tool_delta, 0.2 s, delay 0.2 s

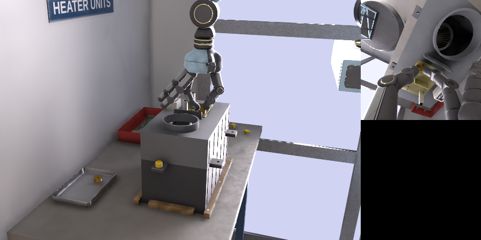R 73 369 1136, 0 100 1, -99 0 -16, 8, tips 0 -17 176, 30 122 159, 0 15 179, -30 125 157. Base. Camera 651, 1 35 94, 100 -2 0

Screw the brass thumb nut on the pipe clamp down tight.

R498499497500500439501t500500500i500503497m500501500r500500499 B500500500
